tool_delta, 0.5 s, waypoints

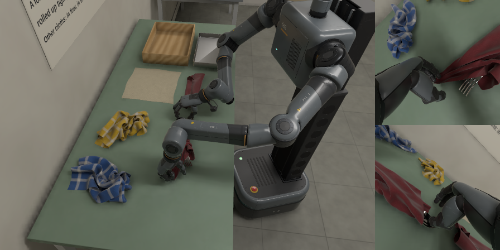R -12 936 928, -25 97 1, -97 -25 9, 38, tips 17 19 123, 26 73 124, 6 73 125, -13 41 67. L -34 935 607, 49 87 -1, 87 -49 -1, 36, tips 17 -20 124, 26 -73 125, 6 -73 124, -13 -40 67. Base. Camera 963, 1 73 68, 100 -1 0

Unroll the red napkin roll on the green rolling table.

R500499506500499500504t500496501i500500500m500500500r500500500 L486501504499500500503t500500500i500495501m500500500r500500500 B500500500
